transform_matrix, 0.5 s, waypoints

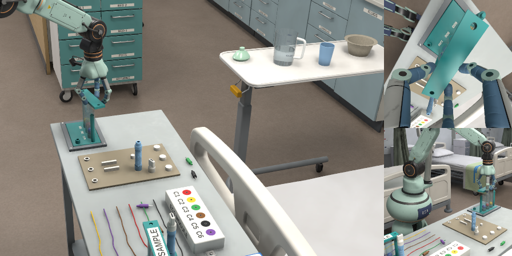R 471 104 166, 0 -1 -100, 100 1 0, 48, tips 0 -35 147, 26 16 146, -26 16 146. Base. Camera -128 -1489 1018, 46 74 -49, 86 -51 5
matrix: -0.006 1.000 0.004 0.471 1.000 0.006 -0.010 0.104 -0.010 0.004 -1.000 0.166; gripper: 0.048; thumb: 0.000 -0.035 0.147; index: 0.026 0.016 0.146; middle: -0.026 0.016 0.146
base: 0.000 0.000 0.000

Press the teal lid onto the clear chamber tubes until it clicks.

matrix: 0.179 0.984 -0.002 0.467 0.984 -0.179 -0.007 0.130 -0.007 -0.001 -1.000 0.156; gripper: 0.046; thumb: 0.000 -0.029 0.146; index: 0.027 0.013 0.146; middle: -0.027 0.014 0.146
